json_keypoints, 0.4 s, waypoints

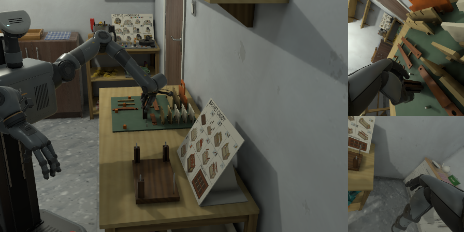R 535 -336 273, 0 0 -100, 100 0 0, 96, tips 17 -13 122, 29 106 123, 6 107 125, -18 107 121. L 284 606 67, -28 -24 -93, 63 -78 0, 36, tips 17 -21 124, 26 -73 125, 6 -72 125, -13 -40 66. Base. Camera 1363 -1011 879, -45 80 -40, 87 49 2
{"right": {"points": [534.6, -335.7, 393.4, 476.5, -335.7, 273.5, 592.5, -335.7, 273.4], "thumb": [16.8, -12.7, 121.9], "index": [29.1, 106.0, 123.5], "middle": [5.6, 107.0, 124.6], "ring": [-18.0, 106.8, 121.1]}, "left": {"points": [318.3, 634.3, 178.9, 301.7, 584.3, 67.6, 266.7, 627.4, 67.3], "thumb": [17.1, -20.6, 123.9], "index": [25.9, -72.8, 124.9], "middle": [5.6, -72.5, 124.8], "ring": [-13.1, -40.5, 66.2]}, "base": [0.0, 0.0, 0.000]}

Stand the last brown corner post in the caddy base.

{"right": {"points": [535.5, -336.1, 393.7, 477.4, -336.1, 273.8, 593.4, -336.1, 273.7]}, "left": {"points": [317.3, 634.9, 178.5, 296.6, 590.0, 67.2, 269.9, 622.9, 67.0], "thumb": [17.1, -27.7, 123.9], "index": [24.8, -65.7, 124.9], "middle": [5.6, -65.5, 124.8], "ring": [-13.4, -40.8, 65.9]}}
